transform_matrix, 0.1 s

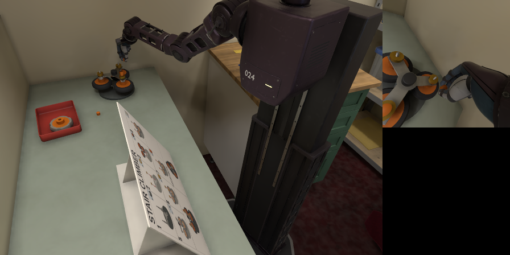R 141 -759 135, 0 1 -100, 8 -100 -1, 6, tips 13 30 104, 20 48 105, 4 50 105, -8 34 49, -18 33 44. Base. Camera 629 371 746, -47 -60 -65, -80 61 2
matrix: 0.997 0.075 0.001 0.141 0.075 -0.997 0.007 -0.759 0.002 -0.007 -1.000 0.135; gripper: 0.006; thumb: 0.013 0.030 0.104; index: 0.020 0.048 0.105; middle: 0.004 0.050 0.105; ring: -0.008 0.034 0.049; little: -0.018 0.033 0.044
base: 0.000 0.000 0.000

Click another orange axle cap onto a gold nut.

matrix: 0.998 0.059 0.002 0.163 0.059 -0.998 0.008 -0.776 0.003 -0.008 -1.000 0.140; gripper: 0.000; thumb: 0.014 0.041 0.100; index: 0.019 0.042 0.103; middle: 0.004 0.044 0.102; ring: -0.008 0.035 0.048; little: -0.018 0.034 0.043
